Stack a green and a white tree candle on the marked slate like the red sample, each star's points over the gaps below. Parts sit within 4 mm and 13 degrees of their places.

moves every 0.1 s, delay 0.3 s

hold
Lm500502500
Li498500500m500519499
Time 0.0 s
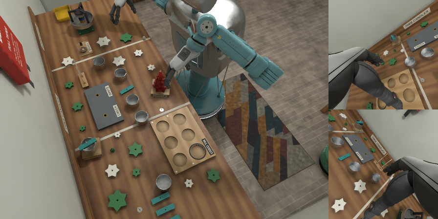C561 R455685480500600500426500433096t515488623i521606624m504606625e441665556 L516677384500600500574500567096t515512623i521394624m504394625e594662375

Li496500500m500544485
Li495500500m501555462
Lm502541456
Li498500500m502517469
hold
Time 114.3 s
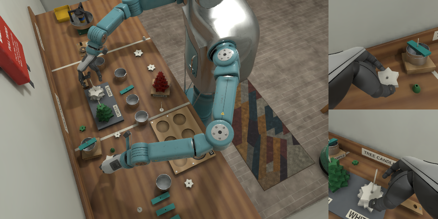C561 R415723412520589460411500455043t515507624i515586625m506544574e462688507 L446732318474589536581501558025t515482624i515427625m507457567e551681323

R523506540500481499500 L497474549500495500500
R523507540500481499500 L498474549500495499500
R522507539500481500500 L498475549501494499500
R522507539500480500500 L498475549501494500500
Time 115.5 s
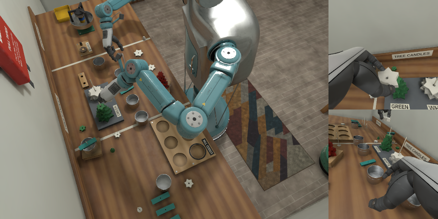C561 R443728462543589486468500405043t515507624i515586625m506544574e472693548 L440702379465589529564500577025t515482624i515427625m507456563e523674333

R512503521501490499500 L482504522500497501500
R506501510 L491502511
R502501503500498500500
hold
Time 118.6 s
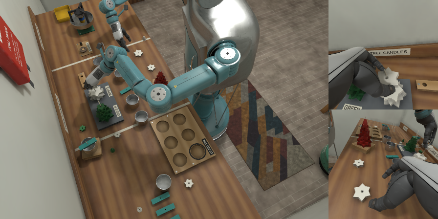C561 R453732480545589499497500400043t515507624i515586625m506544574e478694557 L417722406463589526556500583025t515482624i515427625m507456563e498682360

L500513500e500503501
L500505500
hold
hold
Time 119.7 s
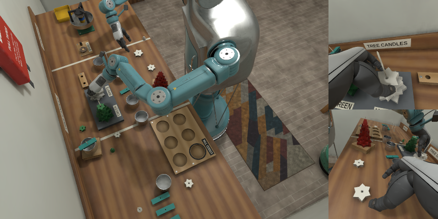C561 R453732480545589499497500400043t515507624i515586625m506544574e478694557 L417733406463589526556500583027t515483625i515426625m507456563e499688361

Lt500506500i500492500m500501506
Lm500501507
Lm500500506
Lm500500505
Lm500500504
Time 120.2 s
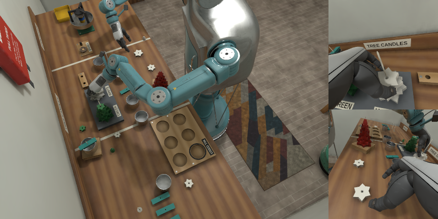C561 R453732480545589499497500400043t515507624i515586625m506544574e478694557 L417733406463589526556500583035t515488625i515420626m507456565e499688361

hold
hold
L500498500
L500491500
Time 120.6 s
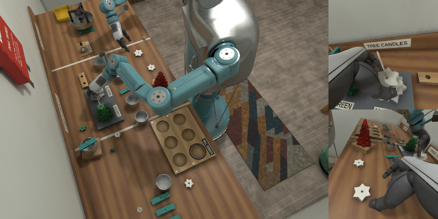C561 R453732480545589499497500400043t515507624i515586625m506544574e478694557 L417733406463589526556500583038t515490625i515417625m507457573e499688361

L502483498
L506471493
L510463487500501500500
L506466479499506499500
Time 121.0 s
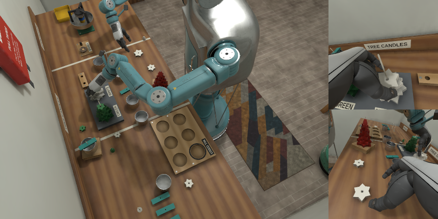C561 R453732480545589499497500400043t515507624i515586625m506544574e478694557 L417730406463589526556500583039t515490625i515417625m507457574e499687361

L499475471497512497500e513481477
L492481464496516496500e515482477
L488484460496518496500
L487489459497518496500
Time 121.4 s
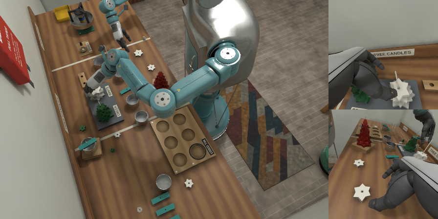C561 R453732480545589499497500400043t515507624i515586625m506544574e478694557 L419717399465590527561500579039t515490625i515417625m507457574e502681355

L488494459496518496500
L488501459496519497500
L488510459495519498500
L488522459495519498500
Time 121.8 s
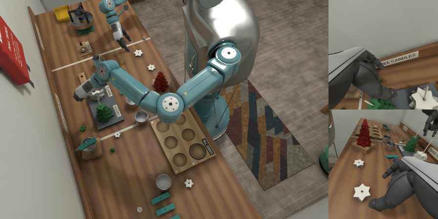C561 R453732480545589499497500400043t515507624i515586625m506544574e478694556 L415711383478593529579500561039t515490625i515417625m507457574e508675346

L488529460494519498500
L488533461494518499500
L488533462495517499500
L490528469495514499500
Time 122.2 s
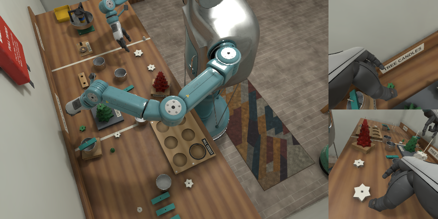C561 R453732480545589499497500400043t515507624i515586625m506544574e478694556 L410717365489595528593500537039t515490625i515417625m507457574e510677344

L494521477496511499500
L497511487
hold
L500501498499500500500
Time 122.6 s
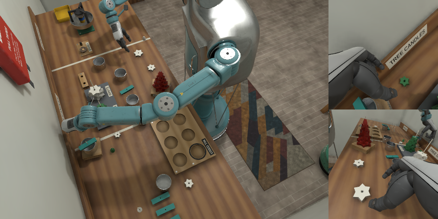C561 R453732480545589499497500400043t515507624i515586625m506544574e478694556 L406730351496597523599500516039t515490625i515417625m507457574e504681352

hold
L500500500
L499502504t500496500i500505500
L498507512500501500500t500490500i500510500
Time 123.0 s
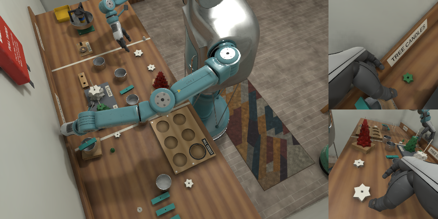C561 R453732480545589499497500400043t515507624i515586625m506544574e478694556 L406732349497598522599500512039t515490625i515417625m507457574e501681356

L497511520t500489500i500511500
L497514523499501500500t500491500i500505500
L497516520499501500500t500497500i500503500
L498517514500501500500t500501500i500502500
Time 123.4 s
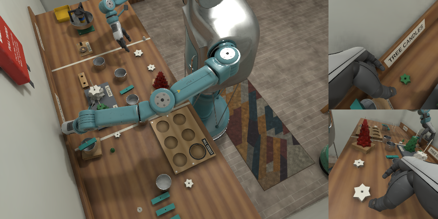C561 R453732480545589499497500400043t515507624i515586625m506544574e478694556 L405733352498598522599500512029t515484625i515423626m507457574e501682357

L499518508t501497499i501507499m500500499
L500518503t500499500i500501500m500499500
L500516501t500499500
L500512500
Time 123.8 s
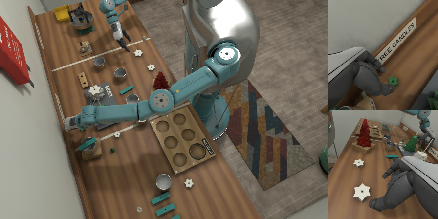C561 R453732480545589499497500400043t515507624i515586625m506544574e478694556 L404740359498598521599500510022t515480625i515428626m507457574e500686358

L499507500
hold
L500501500
hold
